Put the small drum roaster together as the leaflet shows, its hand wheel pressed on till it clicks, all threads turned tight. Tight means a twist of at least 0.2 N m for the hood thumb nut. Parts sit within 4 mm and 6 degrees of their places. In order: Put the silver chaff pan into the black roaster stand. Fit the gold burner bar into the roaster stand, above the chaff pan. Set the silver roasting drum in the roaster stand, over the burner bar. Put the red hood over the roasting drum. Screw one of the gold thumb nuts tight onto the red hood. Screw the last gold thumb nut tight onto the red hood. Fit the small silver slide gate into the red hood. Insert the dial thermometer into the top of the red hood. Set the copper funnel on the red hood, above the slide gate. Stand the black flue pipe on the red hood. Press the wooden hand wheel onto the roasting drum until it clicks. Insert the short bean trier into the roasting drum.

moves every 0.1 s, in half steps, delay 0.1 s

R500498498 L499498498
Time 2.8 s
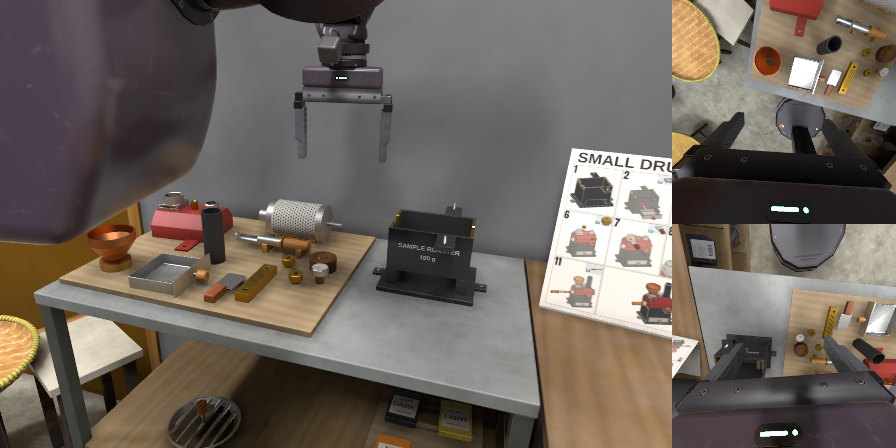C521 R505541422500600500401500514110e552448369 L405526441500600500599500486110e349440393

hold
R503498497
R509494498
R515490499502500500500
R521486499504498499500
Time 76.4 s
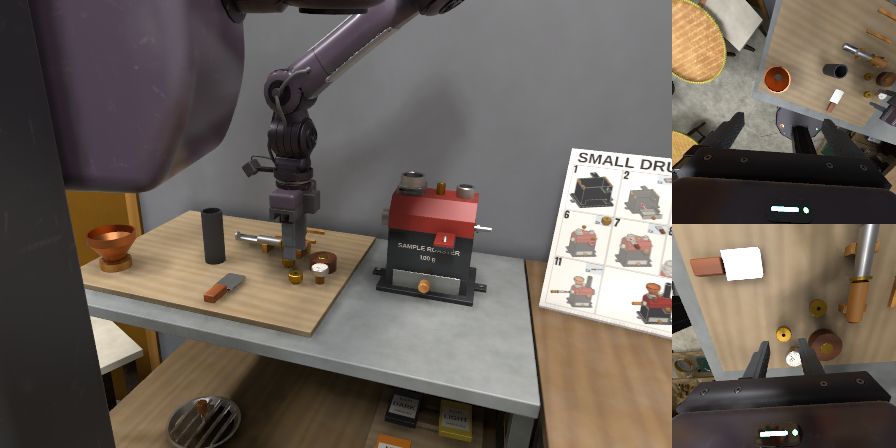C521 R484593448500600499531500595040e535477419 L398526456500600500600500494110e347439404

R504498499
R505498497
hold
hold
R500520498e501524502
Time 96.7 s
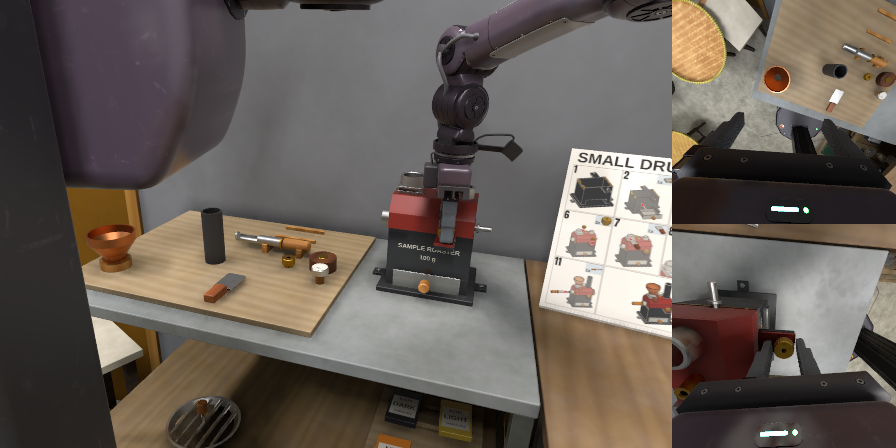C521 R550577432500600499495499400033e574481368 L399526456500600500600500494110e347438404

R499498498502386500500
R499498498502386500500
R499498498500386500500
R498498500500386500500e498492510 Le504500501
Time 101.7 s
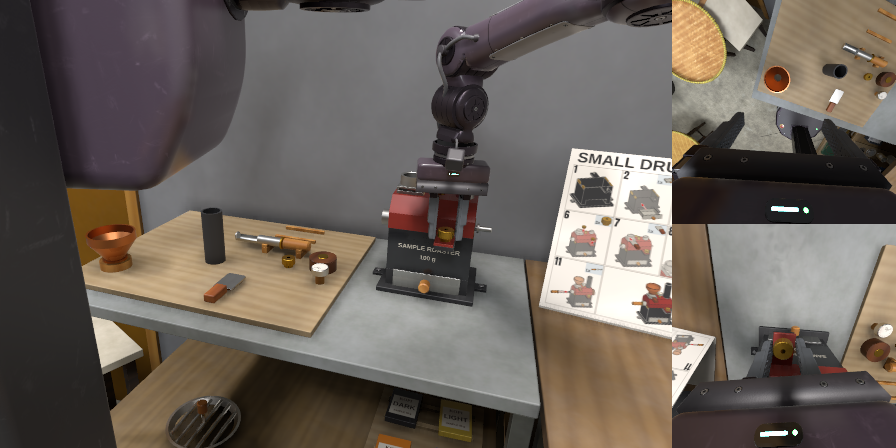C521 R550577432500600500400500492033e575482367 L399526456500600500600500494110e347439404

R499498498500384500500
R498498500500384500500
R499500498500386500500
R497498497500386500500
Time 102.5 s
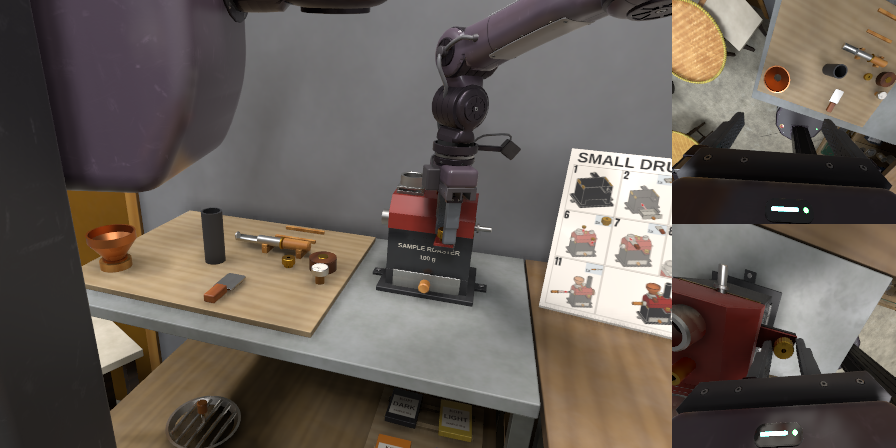C521 R550577432500600499517499402033e574481368 L399526456500600500600500494110e347439404

R499498498500384500500
R499498498500384498500e496492509
R499498498500386500500
R498498500500386500500
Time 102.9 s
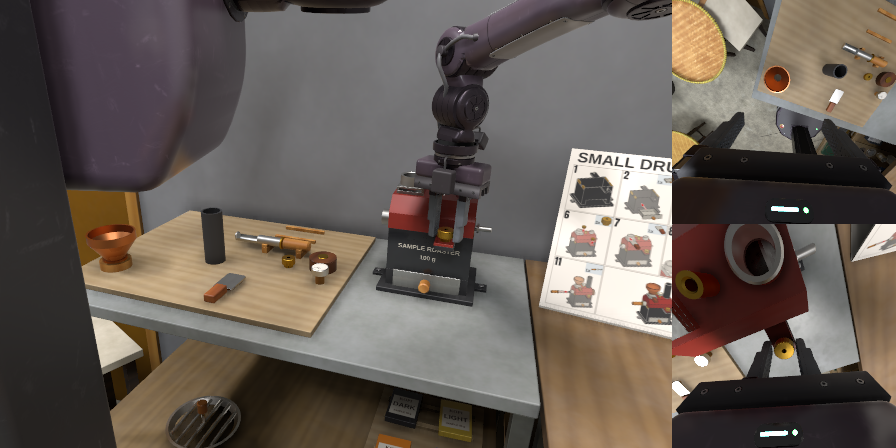C521 R550577432500600499587500451033e574480369 L399526456500600500600500494110e347438404

R499498498500386500490
R499498498502384500500
R499498498502392500500e499492506 Le504500501
R499498498500434500500
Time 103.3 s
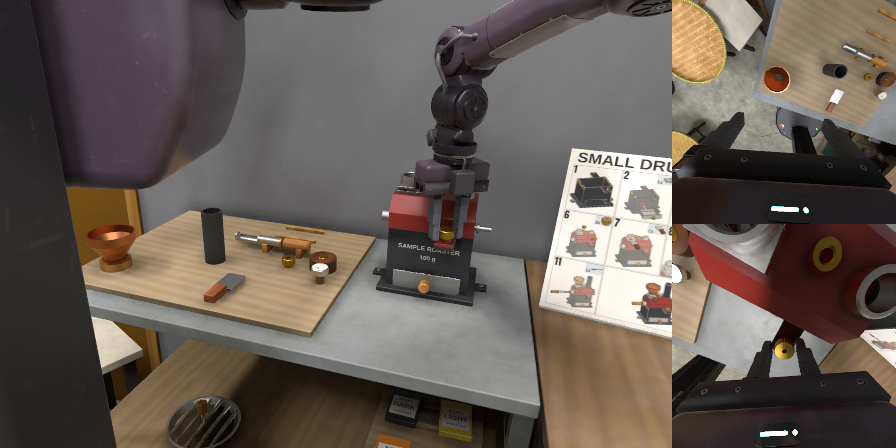C521 R550577432500600500589500546032e574479368 L399526456500600500600500494110e347438404

R498496500500478500500
hold
hold
hold
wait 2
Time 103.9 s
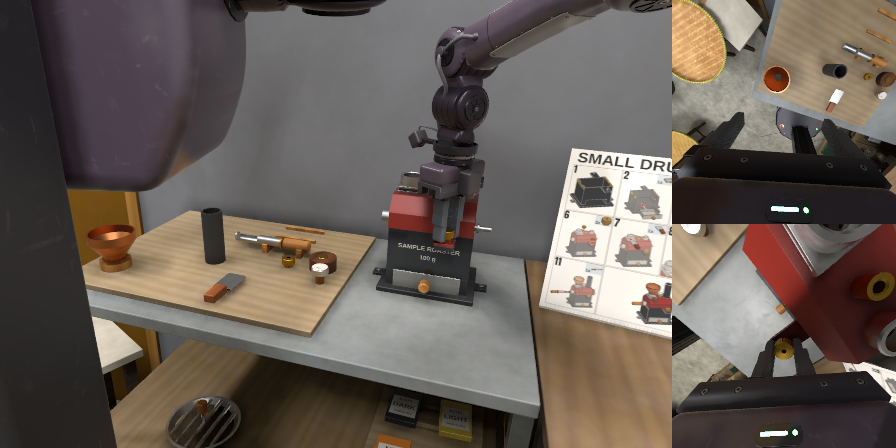C521 R550577432500600500579500562025e574479369 L399526456500600500600500494110e347438404

hold
R496496499
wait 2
R496494499500548500500
R496494499500598500500
R496494499500614500500
R496494499500614498500
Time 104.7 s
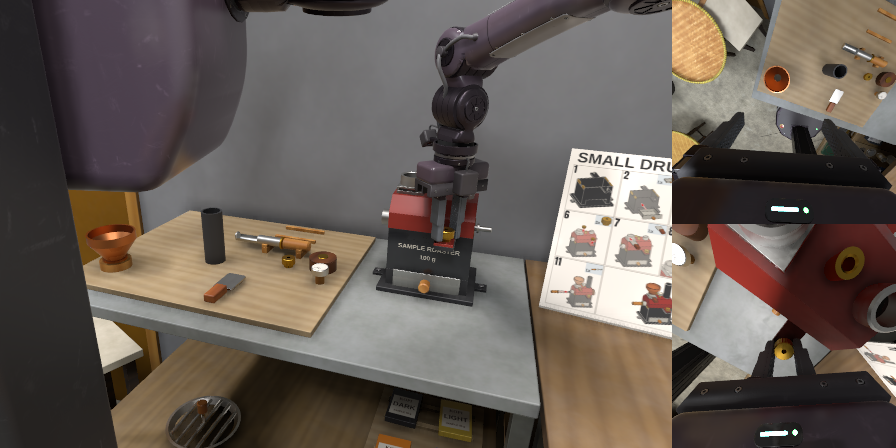C521 R550577432500600499596500529025e574480369 L399526456500600500600500494110e347438404

R496494499500616498500
R496494499500616500500e497498503
R496494499502616500500
R496494499500614498500
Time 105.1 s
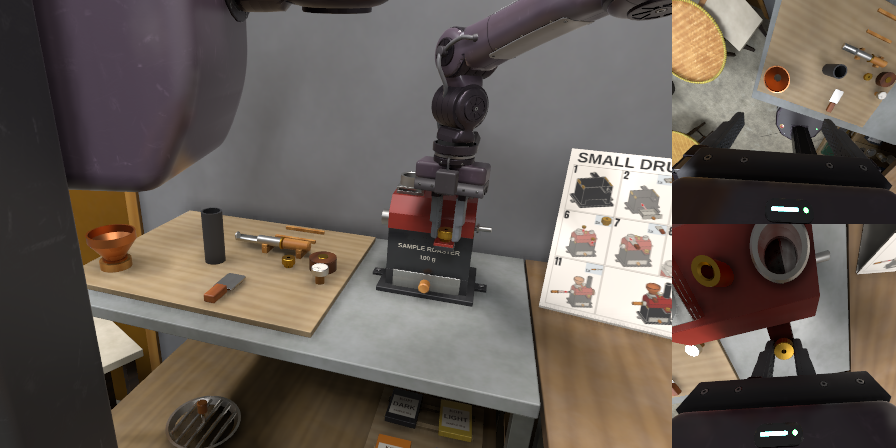C521 R550577432500600499583500445025e574480369 L399526456500600500600500494110e347438404

R496494499500614500500
R496494499500614500500
R496494499500614500500e501498504
R496494499500614500500 Le503506507
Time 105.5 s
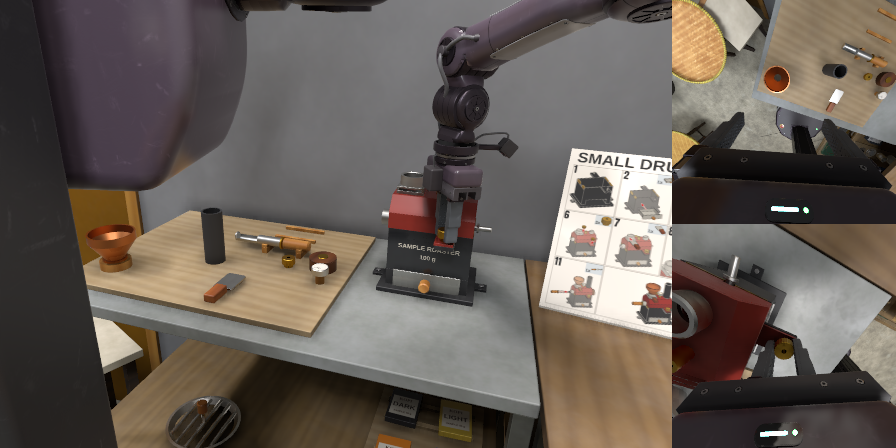C521 R550577432500600499500499400025e574481368 L399526456500600500600500494110e347438404

R494494499500616500500
R494494499500616498500
R494494499500614500500e501498506
R494494499500614500500
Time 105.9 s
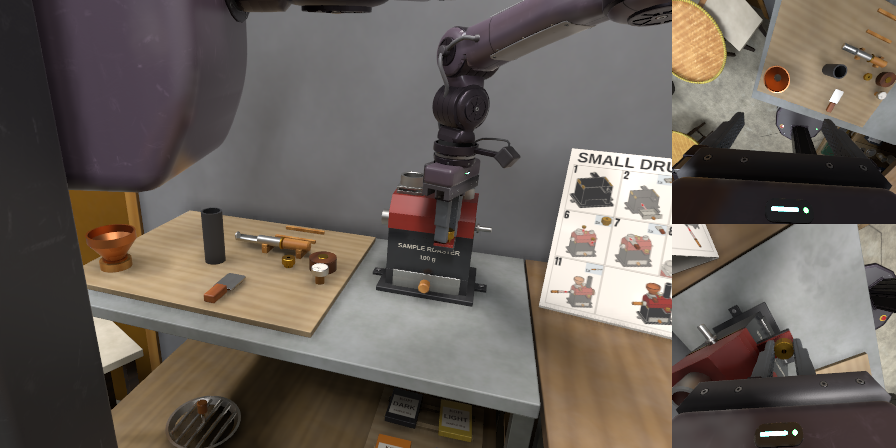C521 R550577432500600500429500429025e575482368 L399526456500600500600500494110e347439404

R496494499500614500500
R496494499500614500500
R496494499500616500500
R496494499502612500508e501498504
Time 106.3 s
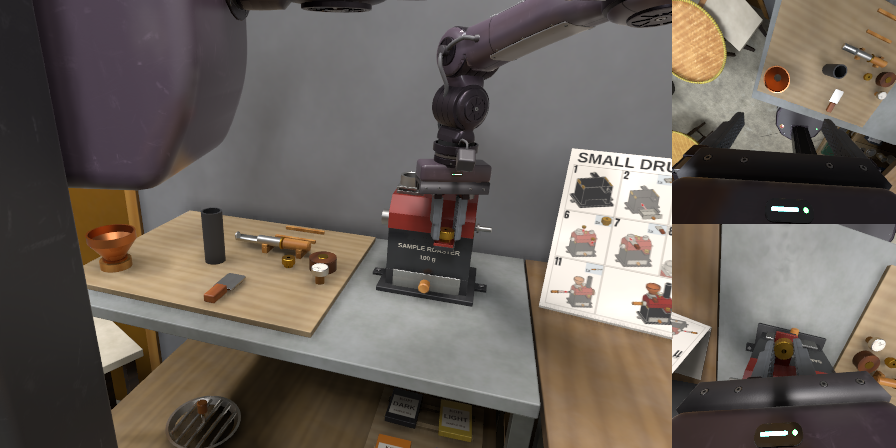C521 R550577432500600500400500509025e575482368 L399526456500600500600500494110e346439404

R496494499502596500500
R496494499500572500500
R496494499500514500500
R499498498500454500500
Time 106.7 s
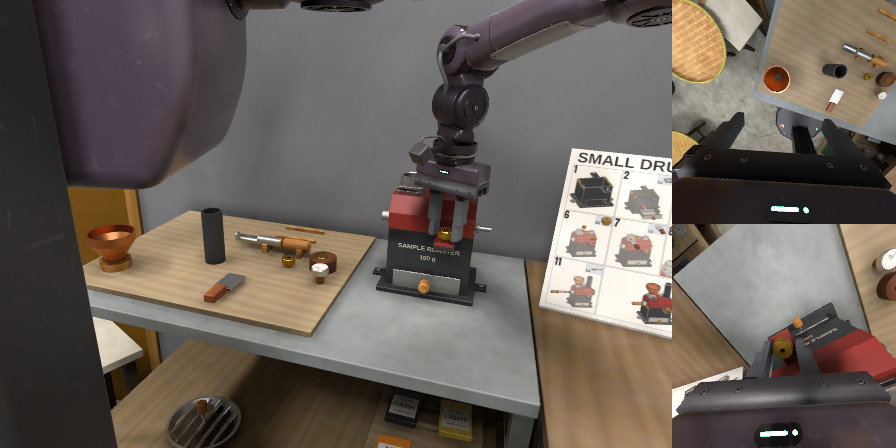C521 R549577432500600500431500573033e575482368 L399526456500600500600500494110e346439404

R499500496500416500500
R499500496500398500500
R499498498500390500500e500494508
R499498498500390500500
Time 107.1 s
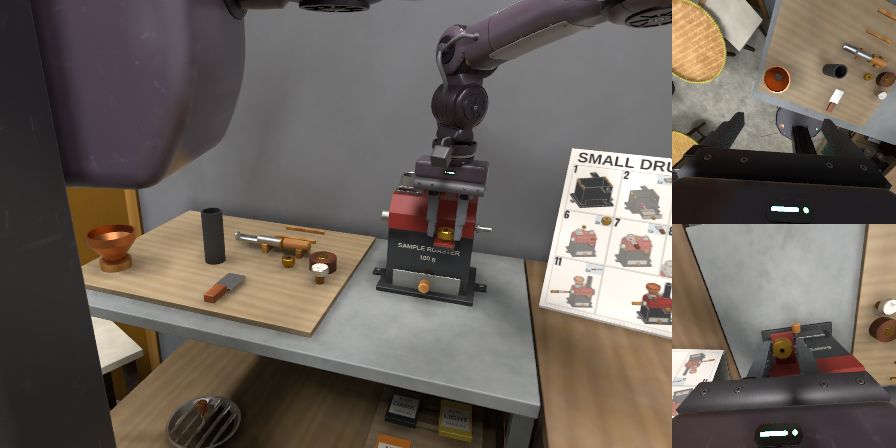C521 R549577432500600500404500526033e575483367 L399526456500600500600500494110e347439405

R498498500500390500500
R499498498500390500500
R499498498500390500500
R499498496500390498488e498492508 Le504500501
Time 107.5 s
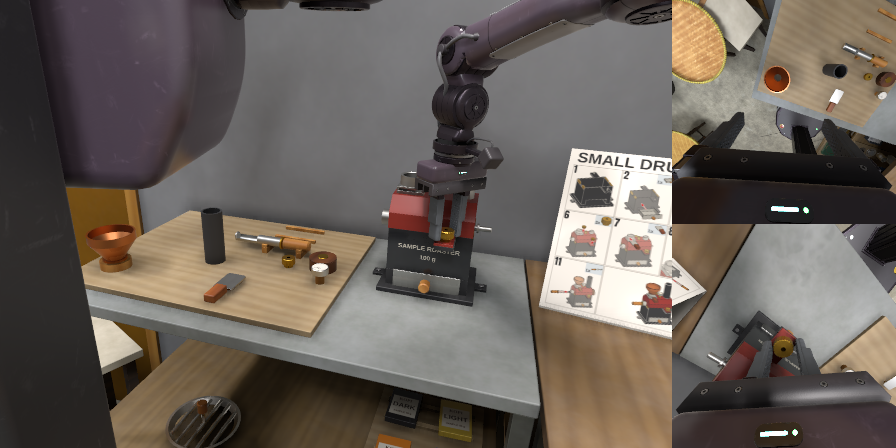C521 R549577433499600500417499445033e574482368 L399526456500600500600500494110e347439405

R497498497502390500500
R496496499500398500500
R499498498500436498500
hold
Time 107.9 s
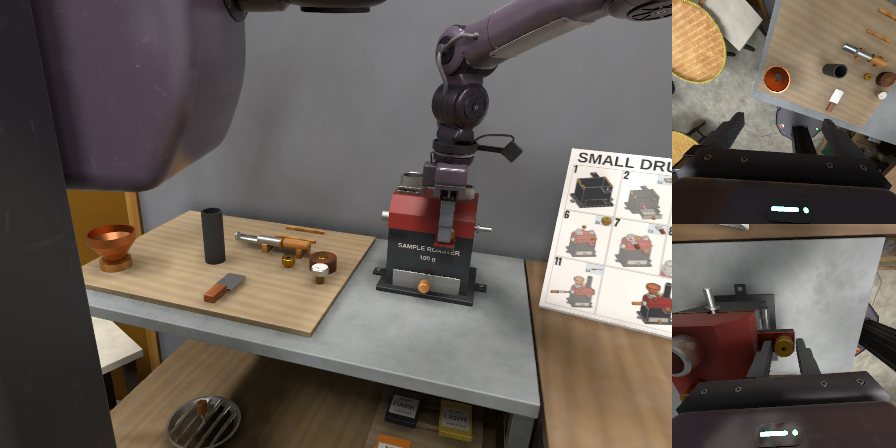C521 R549577432500600499484499401033e574481368 L399526456500600500600500494110e347439404

hold
R500498498500500500500
R500498498500500500493
R500498498500500500504
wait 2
R502500499500548500500
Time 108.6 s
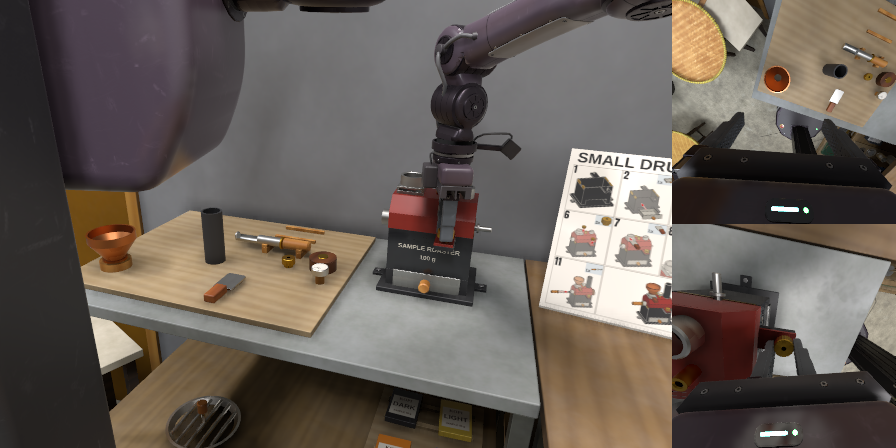C521 R549577432500600500494500400026e574481368 L399526456500600500600500494110e347439404

R504500499500596500500
R504500499500612498500
R503500497500610498500e501500504
R503502497500592500500
